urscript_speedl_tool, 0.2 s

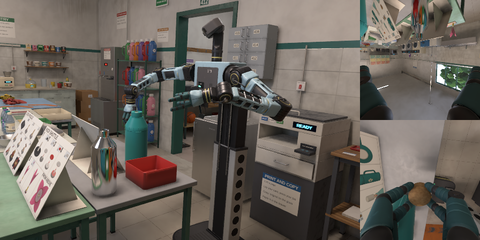R -305 389 1804, 1 100 0, 72 -1 69, 19, tips 19 -19 130, 19 16 130, -19 19 130, -19 -17 130. L -28 152 1171, -96 24 12, -13 1 -99, 112, tips 19 94 113, 19 -94 113, -19 -94 113, -19 94 113. Base. Camera 590, 1 19 98, 100 -5 0

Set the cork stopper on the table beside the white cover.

speedl(in_tool([-0.003, 0.002, 0.232, -0.01, 0.01, 0.12]), a=5) # right
rq_move(246) # right
set_thumb([0.000, 0.000, 0.000]) # right
set_index([0.005, 0.000, 0.004]) # right
set_middle([0.005, -0.003, 0.002]) # right
set_ring([0.005, -0.004, 0.004]) # right
speedl(in_tool([0.000, 0.000, 0.000, 0.00, 0.00, 0.00]), a=5) # left
rq_move(0) # left
set_thumb([0.000, 0.000, 0.000]) # left
set_index([0.000, 0.000, 0.000]) # left
set_middle([0.000, 0.000, 0.000]) # left
set_ring([0.000, 0.000, 0.000]) # left
set_base([0.000, 0.000, 0.00])
